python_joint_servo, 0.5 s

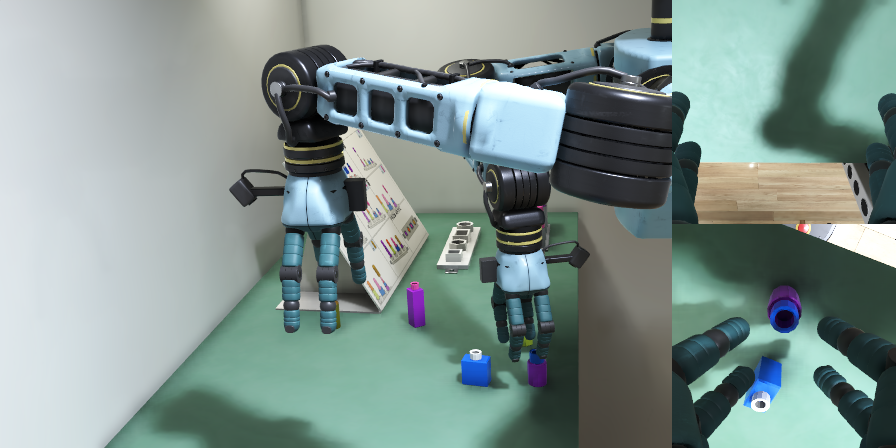R joints 88 -5 -105 108 83 -77 5, 247 96 66, 0 0 -100, -33 95 0, 41, tips 19 -29 131, 19 28 131, -19 28 131, -19 -28 131. L joints 135 77 -124 105 101 -98 116, 424 395 249, 0 0 -100, 0 -100 0, 112, tips 19 66 131, 19 -66 131, -19 -66 131, -19 66 131. Torso joints 649. Base. Camera 170 1223 582, 27 -92 -29, -96 -25 -8
right.servo_j([1.535, -0.080, -1.830, 1.893, 1.455, -1.340, 0.088])
right.gripper.move(0.041)
right.move_thumb(0.019, -0.029, 0.131)
right.move_index(0.019, 0.028, 0.131)
right.move_middle(-0.019, 0.028, 0.131)
right.move_ring(-0.019, -0.028, 0.131)
left.servo_j([2.357, 1.351, -2.160, 1.836, 1.770, -1.706, 2.021])
left.gripper.move(0.112)
left.move_thumb(0.019, 0.066, 0.131)
left.move_index(0.019, -0.066, 0.131)
left.move_middle(-0.019, -0.066, 0.131)
left.move_ring(-0.019, 0.066, 0.131)
torso.move(0.649)
base.move(0.000, 0.000, 0.000)

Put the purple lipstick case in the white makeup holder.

right.servo_j([1.481, -0.099, -1.898, 1.850, 1.392, -1.292, 0.085])
